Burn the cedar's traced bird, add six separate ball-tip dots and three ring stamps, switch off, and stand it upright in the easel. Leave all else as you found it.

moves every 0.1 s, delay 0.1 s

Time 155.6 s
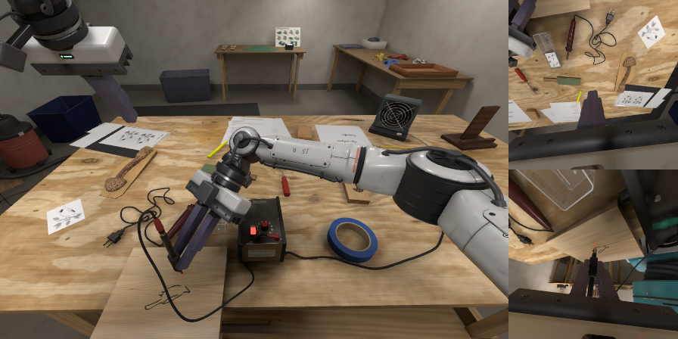C539 R462600301447564444573500432018e562550300 L435551356500590543400500500000e385517277 E500539

hold
hold
hold
R500500499
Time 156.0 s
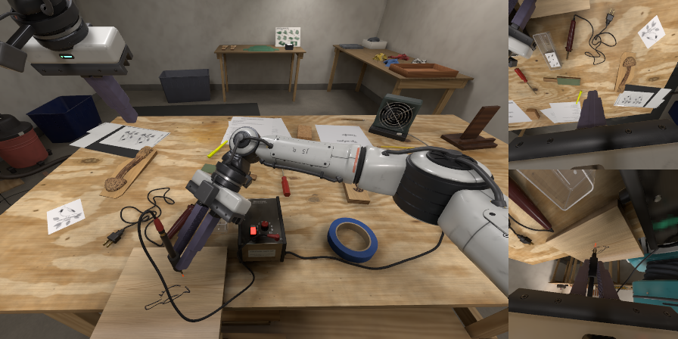C539 R462600301447564444573500432018e562550300 L435551356500590543400500500000e385517277 E500539

R499497499
R495496500
R491498500
R493503500
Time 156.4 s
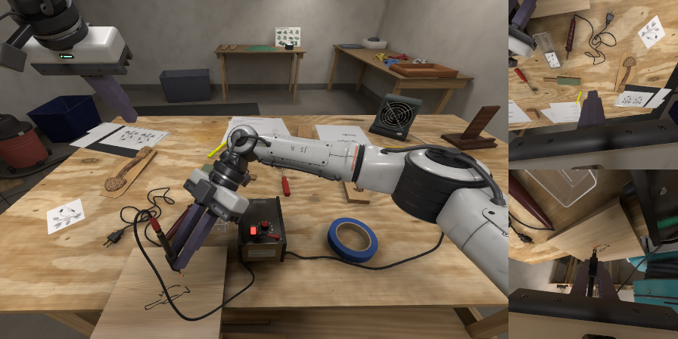C539 R460599300448564444573500432018e560550301 L435551356500590543400500500000e385517277 E500539

R497506500
R500504500
hold
hold
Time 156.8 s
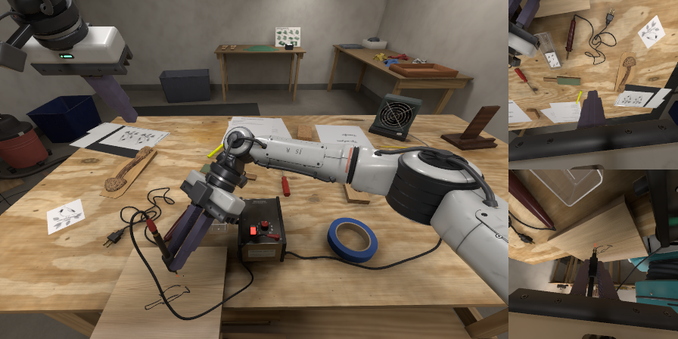C539 R459600300447564444573500432018e559550301 L435550356500590543400500500000e385517277 E500539

hold
hold
hold
R500500500
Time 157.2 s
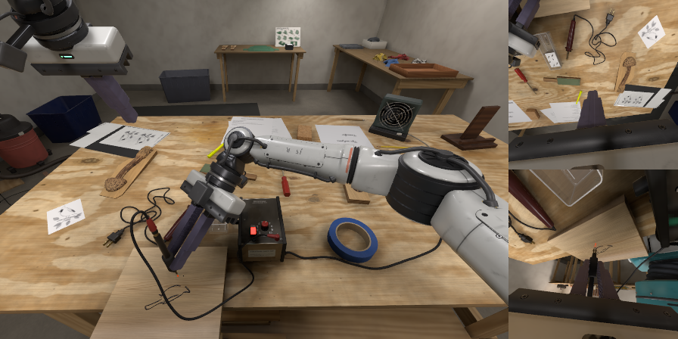C539 R459600300447564444573500432018e559550301 L435551356500590543400500500000e385517277 E500539

R500497500
R495496500
R491498500
R493503500
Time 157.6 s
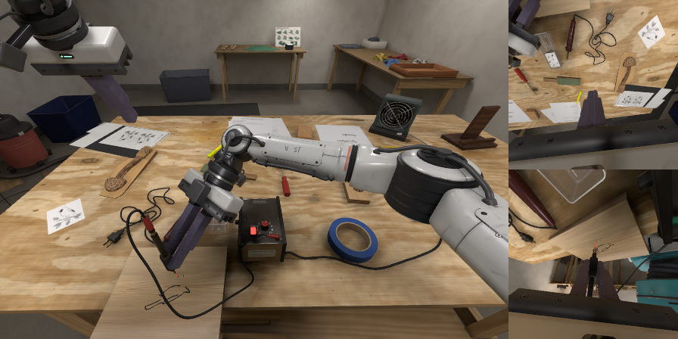C539 R457600300448564444573500432018e557550301 L435551356500590543400500500000e385517277 E500539

R498506500
R500505500
hold
hold
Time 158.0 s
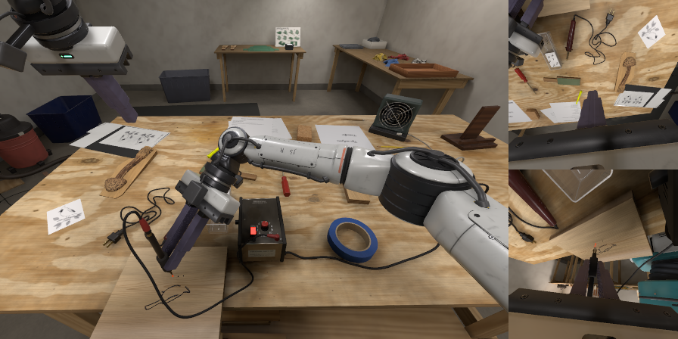C539 R457600301447564444573500432018e556551301 L435550356500590543400500500000e385517277 E500539

hold
hold
R501503500
R501500500
